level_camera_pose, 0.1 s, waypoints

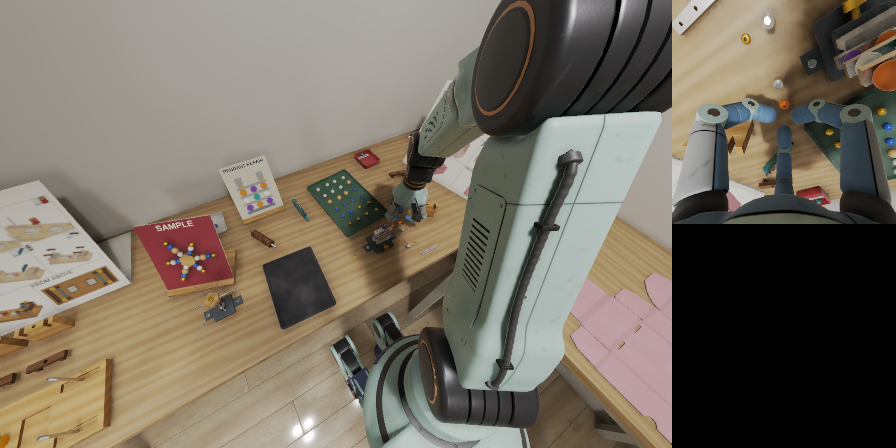R 206 569 425, 1 100 0, -86 1 52, 19, tips 0 -18 133, 15 9 132, -15 9 133. Base. Head -28 55. Camera 605, 0 82 57, 100 0 0
R552642356501600500414501552019t500500500i500500500m500500500 B500500500 E500500

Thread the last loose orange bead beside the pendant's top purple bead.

R552647356501600500414501551019t500501499 E500499
